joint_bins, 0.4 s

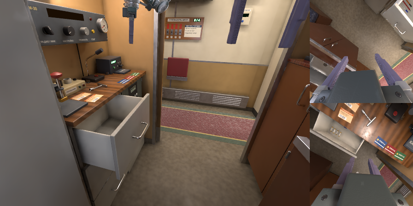R joints 23 45 -27 107 47 -103 48, 323 -276 1053, 7 -5 -100, -31 -95 3, 40. L joints 43 66 -52 108 72 -90 36, 305 299 1085, 0 0 -100, 0 -100 0, 80. Torso joints 775. Camera 598 451 1090, -45 -78 -44, -87 49 2

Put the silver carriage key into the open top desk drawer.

163 112 129 72 107 133 143 127 128 128 128 128 128 128 128 255 128
